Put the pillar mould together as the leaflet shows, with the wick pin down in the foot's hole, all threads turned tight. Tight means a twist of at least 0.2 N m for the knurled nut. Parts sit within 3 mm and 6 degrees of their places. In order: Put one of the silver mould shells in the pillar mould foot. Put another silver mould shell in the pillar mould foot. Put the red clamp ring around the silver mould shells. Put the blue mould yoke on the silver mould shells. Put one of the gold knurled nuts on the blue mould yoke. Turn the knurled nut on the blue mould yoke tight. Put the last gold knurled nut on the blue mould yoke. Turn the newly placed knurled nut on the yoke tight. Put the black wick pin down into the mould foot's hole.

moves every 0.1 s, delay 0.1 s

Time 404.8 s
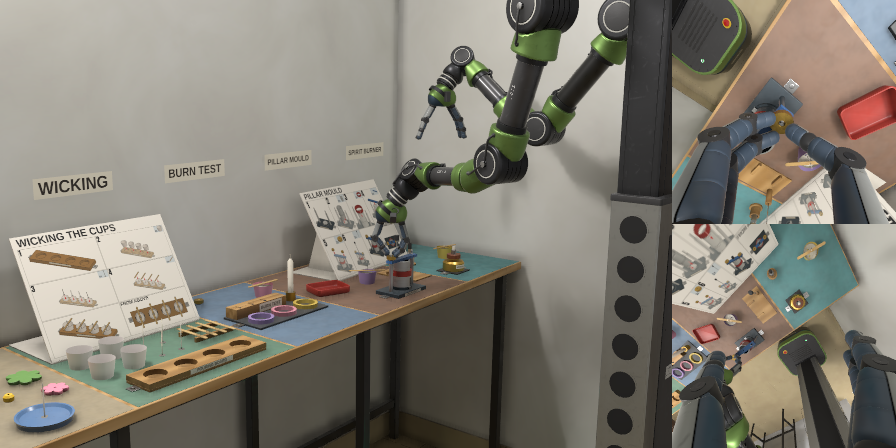C511 R583547860500600500595500530126t500424646i512574647m488574647e651539814 L539627797499600501401499511007t500510642i512483646m488488645e599554720

hold
L500499499500500500500
hold
hold
hold
L500499499500500500500
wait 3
Li500519493
Lt500486493i500516494m500511495
Lt500497499i500507498m500502498
Lt500509502i500498500m500492500
Lt500513503i500495501m500489501
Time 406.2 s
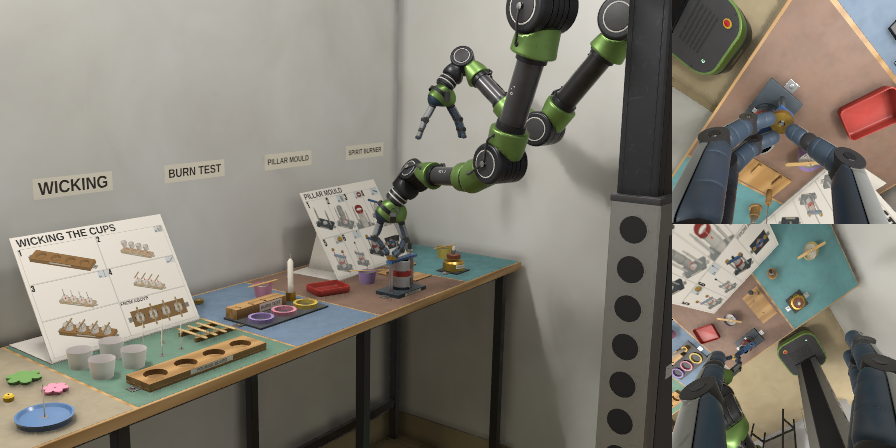C511 R583547860500600500595500530126t500424646i512574647m488574647e651539814 L539627797499600500401499511007t500510642i512483646m488488645e599554721

Lt500514503i500494501m500488502
Lt500508502m500494502
L501500499m500498501
Li500499500
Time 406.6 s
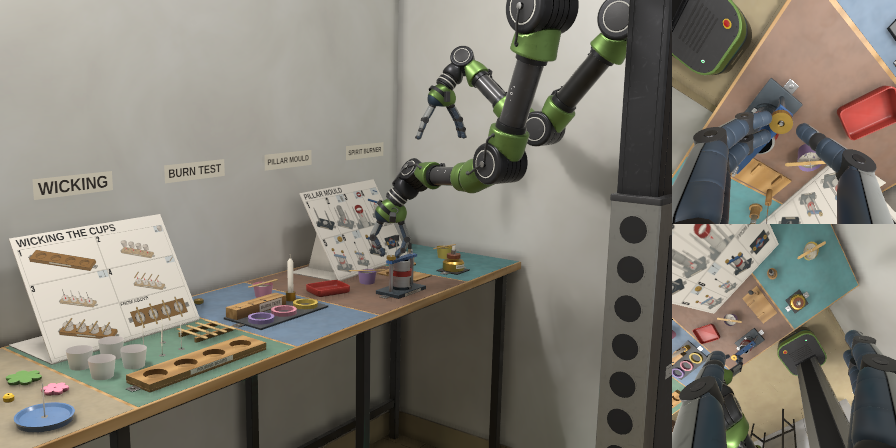C511 R583547859500600500595500530126t500424646i512574647m488574647e651539814 L539626797499600500401499511028t500523645i512478647m488478646e599554721

Li500501500
Li500501500
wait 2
R508503506t500505500i500495500m500495500 L501489498500501500500t500502500i500498500m500498500
R516507515t500512500i500488500m500488500 L499478497
R528512528t500511499 L493463497500502500500
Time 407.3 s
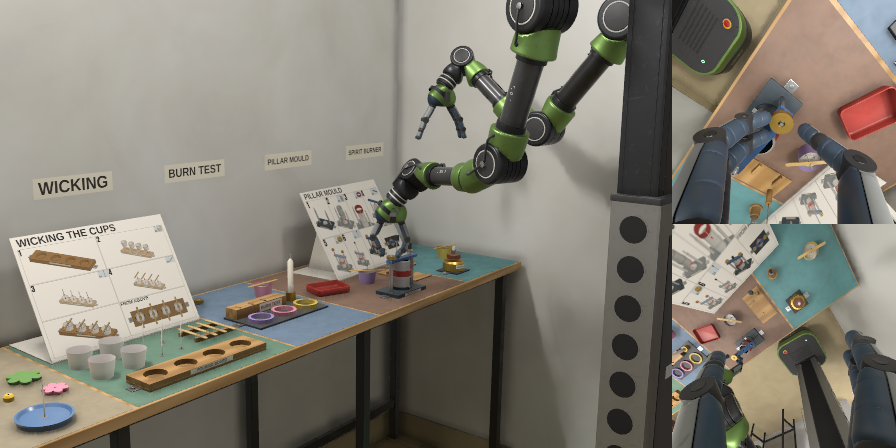C511 R583547860500600501595500530126t500426646i512573647m488573647e651539814 L539626797499600500401499511029t500524646i512478647m488477647e599554720

R538516537t500509499i500490499m500490499 L483453497500503500500
R545520545t500509499i500490499m500490499 L468450495500504500500
R548522548t500511499i500490499m500490499 L455451494500505500500
R547522548t500511500i500489500m500489500 L446453493500505500500
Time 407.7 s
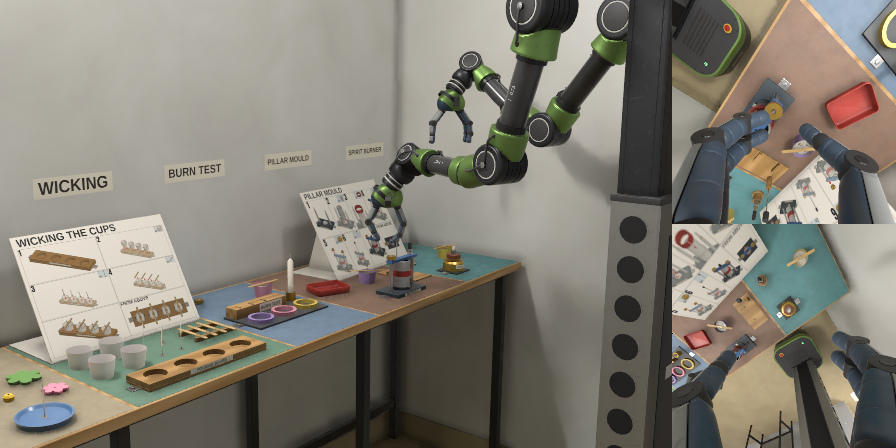C511 R594552870500600500595500530103t500439646i512558647m488559647e657540817 L535613796499600501401499514033t500526646i512476647m488476647e599554720

R544520544t500512500i500488500m500488500 L442453493499506499500
R536516535500500500500t500512500i500487500m500488500 L440454492499506499500
R527511525t500512500i500488500m500488500 L440454492500506500500
R516506514t500512500i500488500m500488500 L443456492500506500500
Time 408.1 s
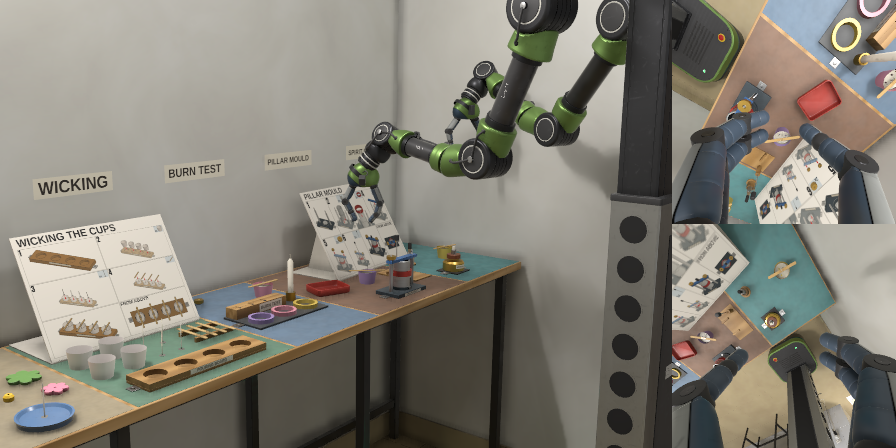C511 R608558885500600500595500530075t500453646i512545647m488545647e664540822 L517598795500600500402500520033t500526646i512476647m488476647e589551725

Rt500512500i500488500m500488500 L448458492
Rt500512500i500488500m500488500 L458466493500503500500
Rt500512500i500488500m500488500 L468475495500502500500
R501499499t500503500i500498500m500498500 L481485497
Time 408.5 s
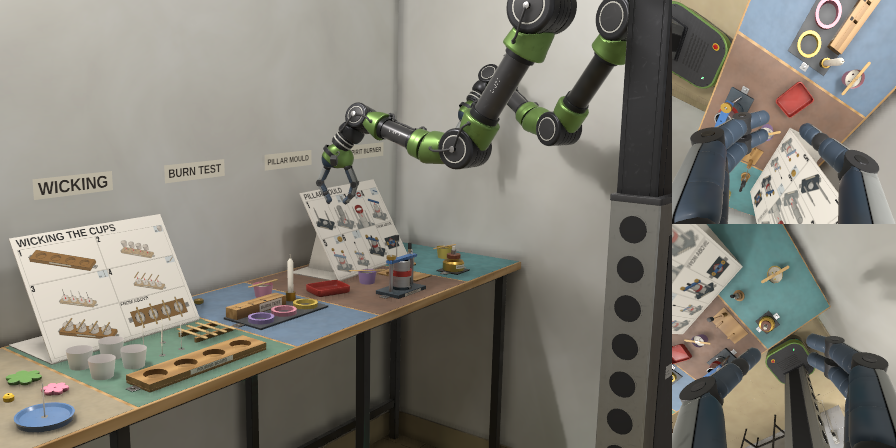C511 R612560888500600500595500530047t500467646i512531647m488532647e666540824 L500585793501600500403501525033t500526646i512476647m488476647e578545729

Rt500511497i500492498m500492498
Rt500502500i500499500m500498500
Rt500511497i500492498m500492498
Rt500500501i500499501m500499501
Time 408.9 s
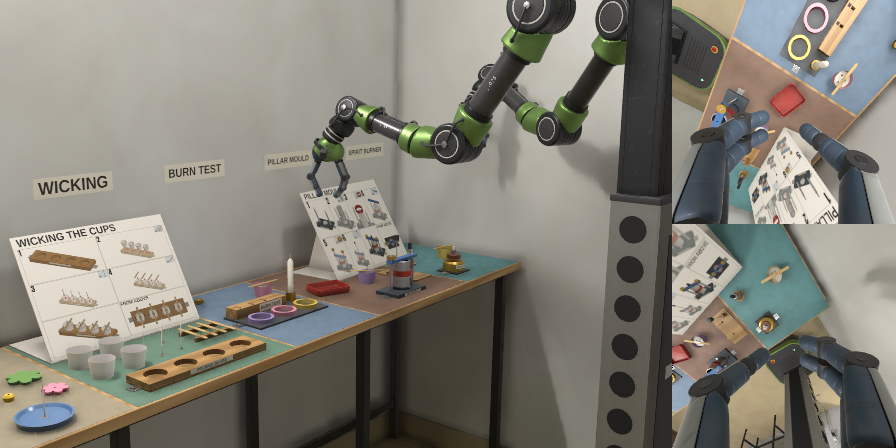C511 R612560889500600500595500530029t500477644i512523646m488524646e666540824 L495582793501600500404501527033t500526646i512476647m488476647e575543731

Rt500504499i500496499m500497499
Rt500497502i500501501m500500501 B501502500
Rm500500501 B504509500
B508520500
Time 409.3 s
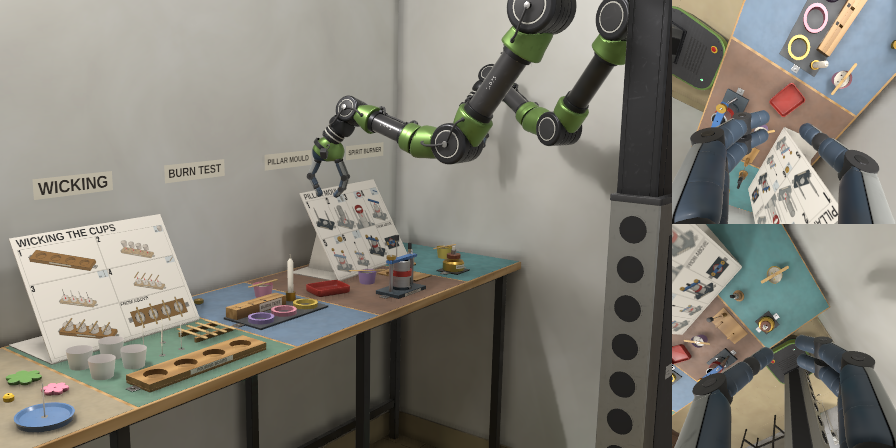C511 R612560888500600500595500530024t500480644i512520646m488521646e665540823 L495582793500600500404500527033t500526646i512476647m488476647e574543731

B513531500
B517540499
B520548499
B522555500
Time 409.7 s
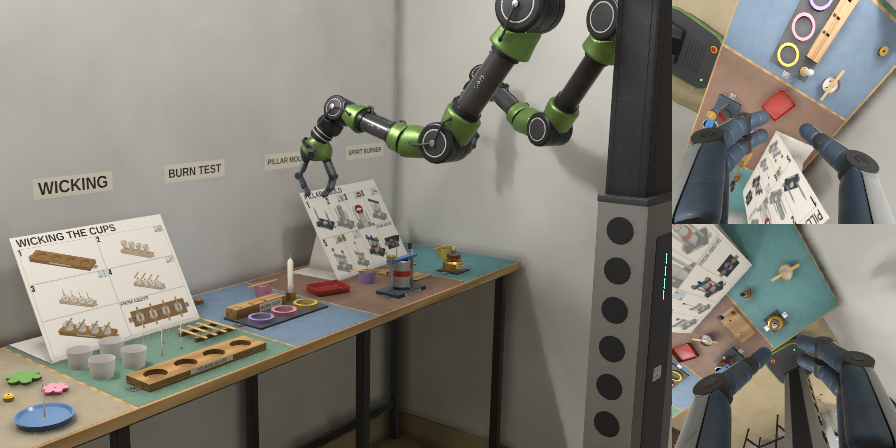C511 R601560884500600500595500530027t500478646i512522646m488522647e653540819 L483581788500600500404500527033t500526646i512476647m488476647e562542726

B524559500
B525561499
B526562499
B525561499
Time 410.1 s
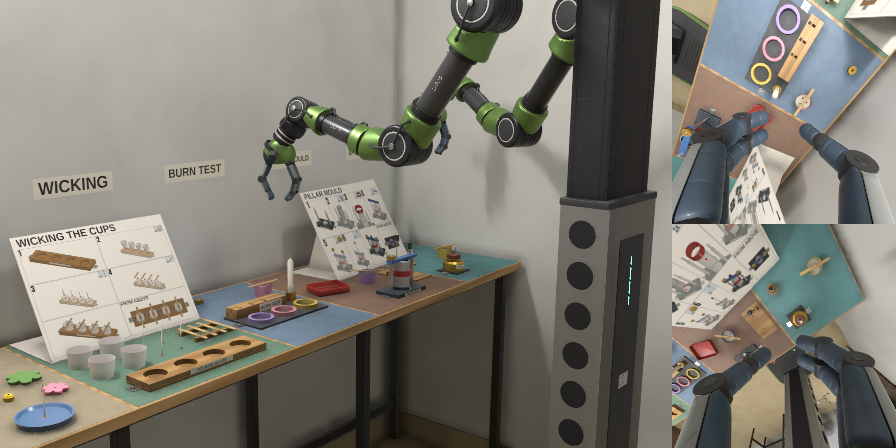C511 R576560873500600500595500530027t500477646i512522646m488522647e629540808 L458582778500600500404501527033t500526646i512476647m488476647e538543716

B524558500
B522554500
L502498499 B520548500
B516539499
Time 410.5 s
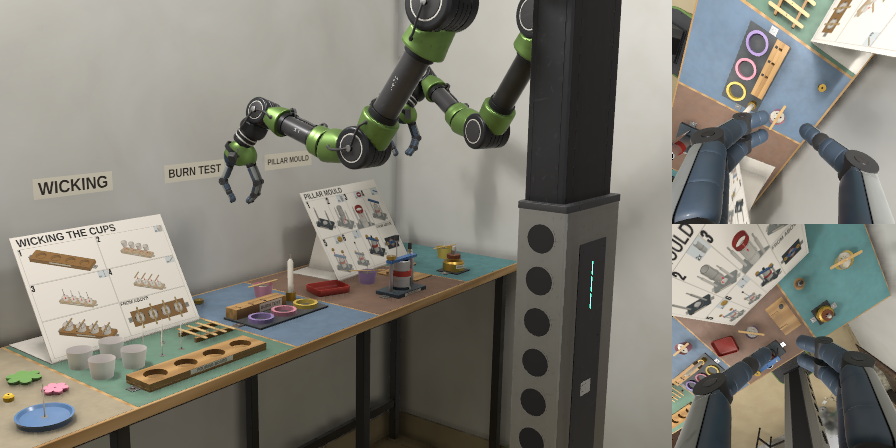C511 R551560863500600500595500530027t500477646i512522646m488522647e605540798 L433582768501600500404501527033t500526646i512476647m488476647e513543706

B512530500
B508520500
B504509500
hold
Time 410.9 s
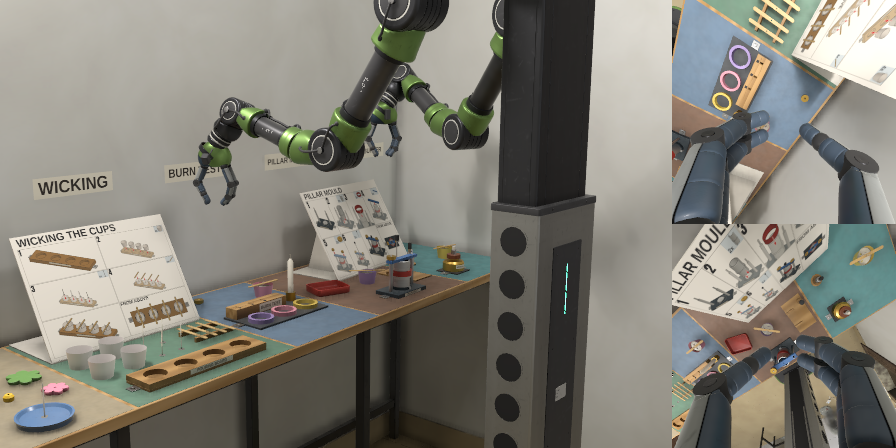C511 R537560857500600500596500530027t500477646i512522646m488522647e591540792 L419582762501600500404501527033t500526646i512476647m488476647e500543700

hold
hold
hold
hold
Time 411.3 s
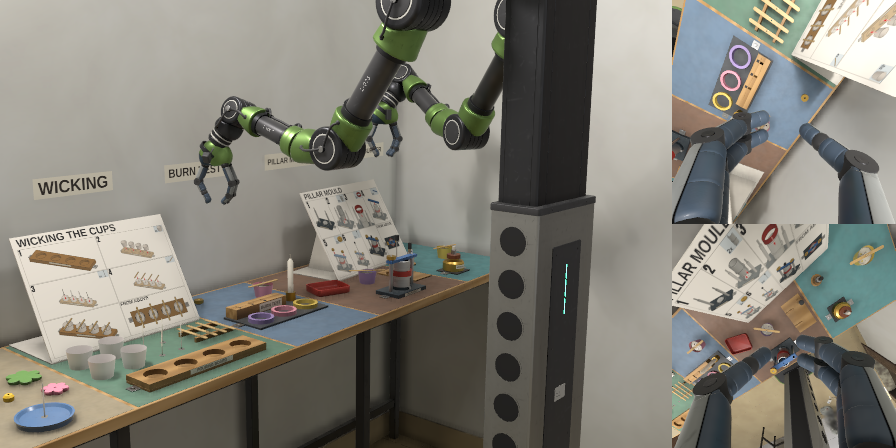C511 R538560858500600500596500530027t500477646i512522646m488522647e591540792 L420581763500600500404500527033t500526646i512476647m488476647e499543700

hold
hold
hold
hold
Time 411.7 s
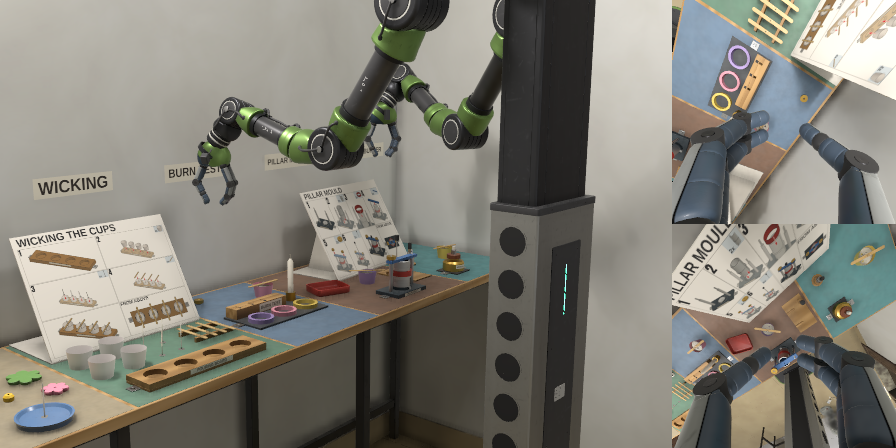C511 R537560858500600500596500530027t500477646i512522646m488522647e591540792 L419582762501600500404501527033t500526646i512476647m488476647e499543700

hold
hold
hold
hold
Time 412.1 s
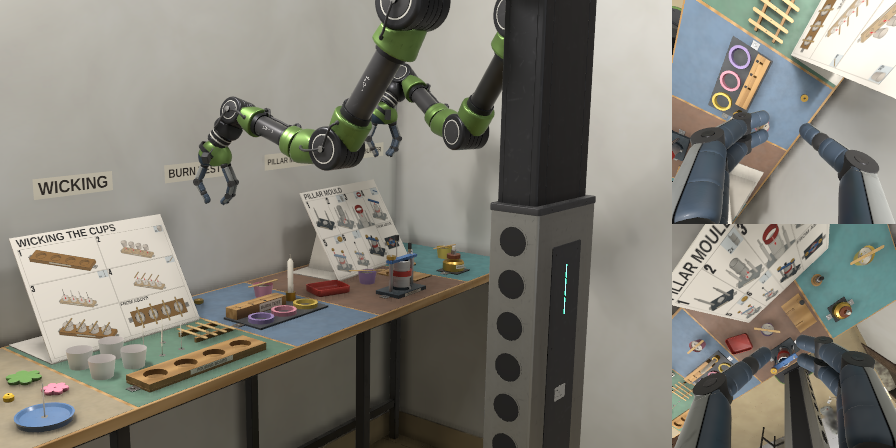C511 R538560858500600500596500530027t500477646i512522646m488522647e591540792 L420582762500600500404500527033t500526646i512476647m488476647e499543700

R500500498 L500500499
R501503499e499503501 L501503499e498503501
R501509499e499508501 L501509499e498508501
R501516499e499515502 L501516499e499516501
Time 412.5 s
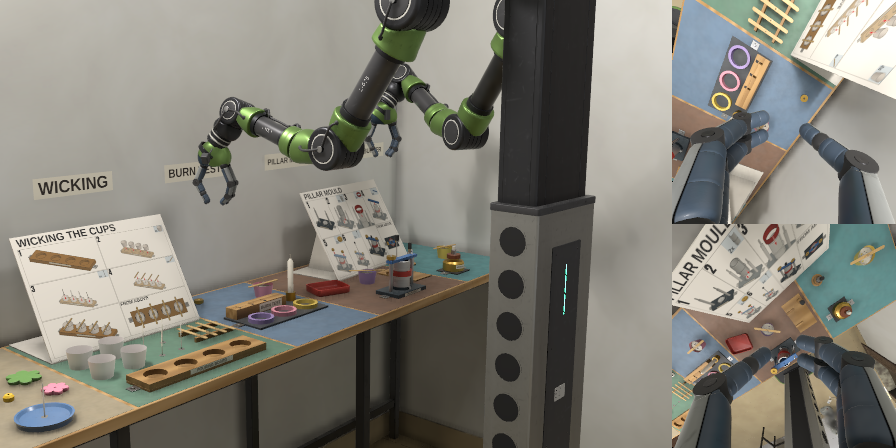C511 R537560858500600500596500530027t500477646i512522646m488522647e591540792 L419582762500600500404500527033t500526646i512476647m488476647e499543700

R501522499e499521501 L501522499e499521501
R501528499e499525500 L501528499e499525501
R500531499e500527500 L501531499e499526501
R501532499e500528500 L501532499e499527501
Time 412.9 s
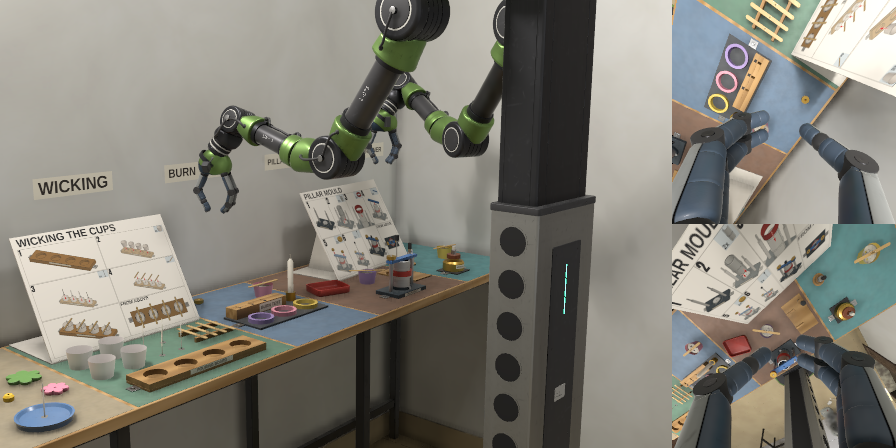C511 R537567858500600500596500530027t500477646i512522646m488522647e591546792 L420589762500600500404500527033t500526646i512476647m488476647e499549700

R501530499e499528500 L501530498e499527501
R501528498e499527501 L501528498e498527501
R501526498e499527501 L500526499e498526501
R500526499e499527501 L500527499e498526502
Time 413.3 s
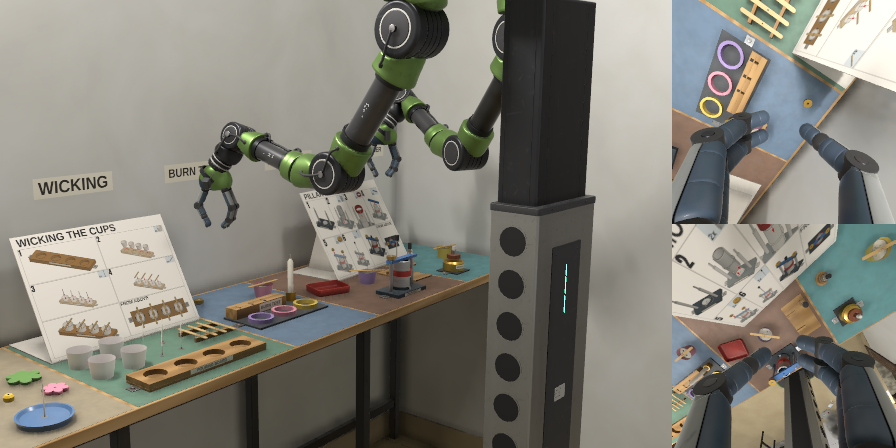C511 R537577858500600500596500530027t500477646i512522646m488522647e591555792 L420599762500600500404500527033t500526646i512476647m488476647e500558700

R500527499e499527501 L500528499e498527502
R500528499e499527501 L501529499e499527501
R501527499e499527501 L501527499e499527501
R501527499e499527501 L501527499e499527501
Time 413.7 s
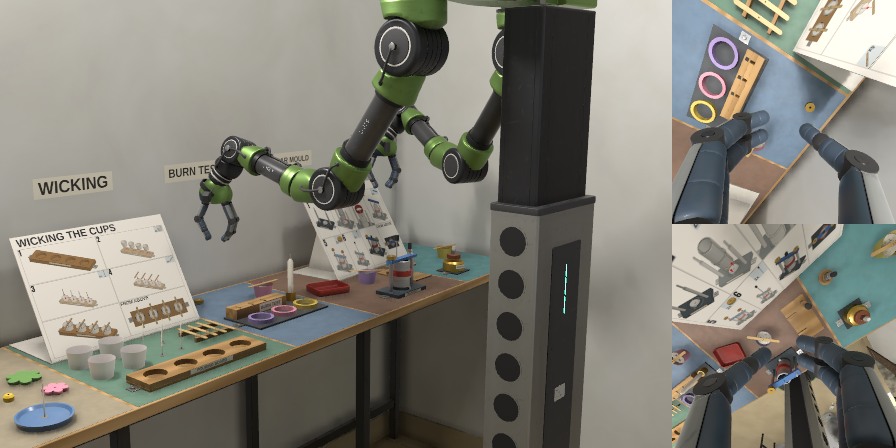C511 R537586858500600500596500530027t500477646i512522646m488522647e591564792 L420608762500600500404500527033t500526646i512476647m488476647e499567700

R501527499e499527501 L501526499e498527502
R501527499e499527501 L501527499e498527502
R500526499e499527502 L500526499e498527502
R500528499e499527501 L500527499e498527501
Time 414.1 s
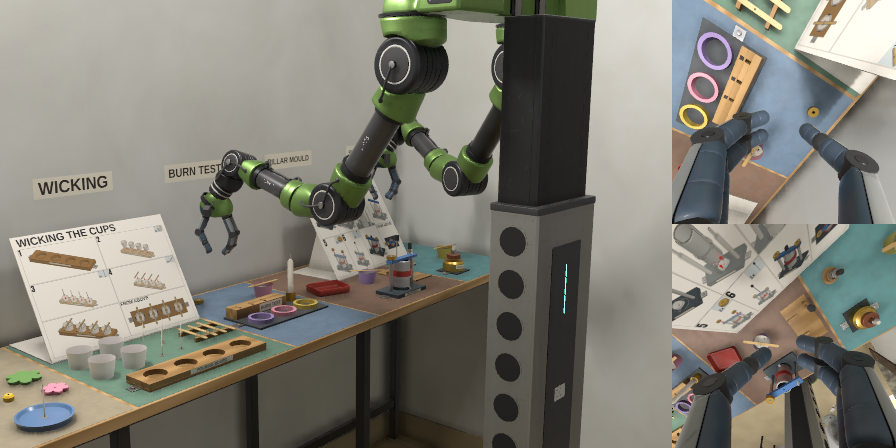C511 R537595858500600500596500530027t500477646i512522646m488522647e591573792 L420617762500600500404500527033t500526646i512476647m488476647e500576700

R500527499e499527501 L500527499e498527501
R501527499e499527501 L501527499e499527501
R501526499e499527501 L501527499e499527501
R501523499e499526502 L501524499e498527502
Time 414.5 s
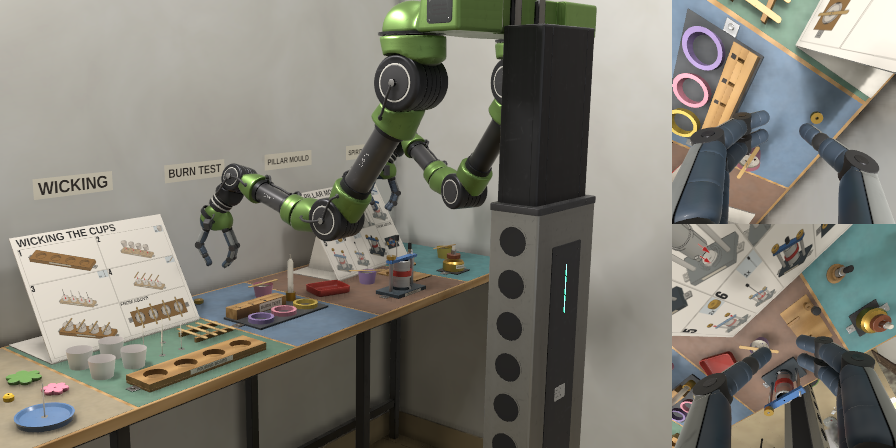C511 R537604858500600500596500530027t500477646i512522646m488522647e591582792 L420626762500600500404500527033t500526646i512476647m488476647e499585700

R501518499e498523503 L501519499e498524502
R500512499e498516503 L500511499e498516502
hold
L500501499
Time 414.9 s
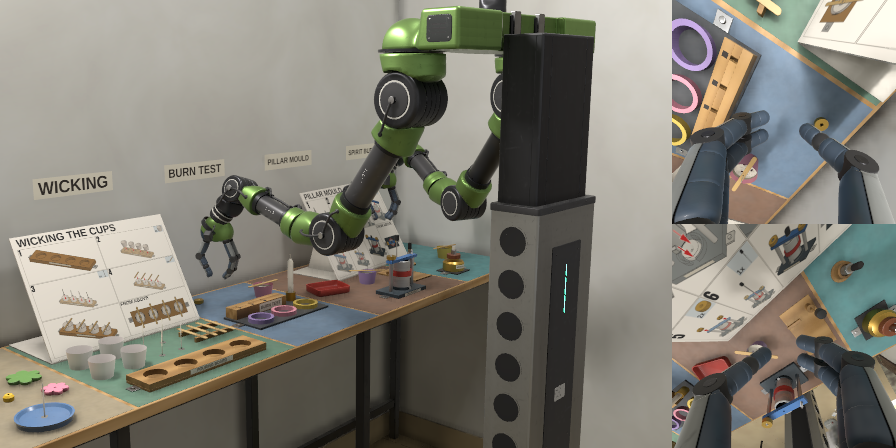C511 R537611858500600500596500530027t500477646i512522646m488522647e591590792 L420633762500600500404501527033t500526646i512476647m488476647e499593700

hold
hold
L494504505
L485509512
